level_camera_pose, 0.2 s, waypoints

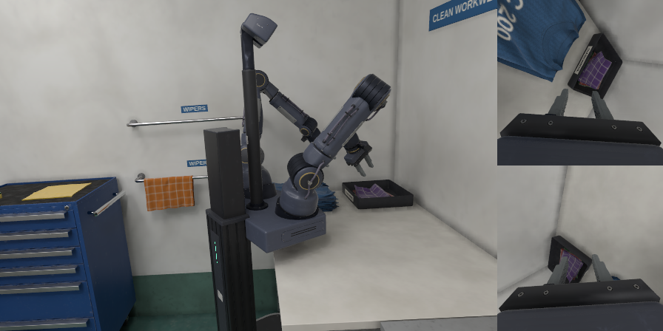R 488 366 1393, 51 82 27, -72 58 -39, 45. L 379 364 1599, 50 82 27, 72 -57 39, 45. Base. Camera 1420, -1 22 98, 100 7 0
R622591598551582527428558461045 L595591650550582527572443539045 B500500500

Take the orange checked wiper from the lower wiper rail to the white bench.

L594591650551582527572443539045 B480526535
